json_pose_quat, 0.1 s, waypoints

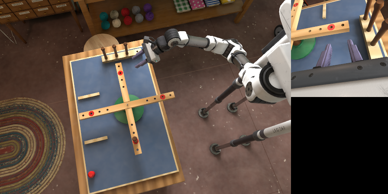R 690 -334 115, 81 6 -58, 8 -100 1, 40. Base. Camera 756 177 1062, -7 -31 -95, -97 22 0
{"arm": {"position": [0.690, -0.334, 0.115], "rotation": [0.016, -0.889, -0.037, -0.457], "gripper": 0.040}, "base": [0.000, 0.000, 0.000]}

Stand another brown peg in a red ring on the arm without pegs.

{"arm": {"position": [0.685, -0.421, 0.100], "rotation": [0.013, -0.889, -0.035, -0.457], "gripper": 0.041}}
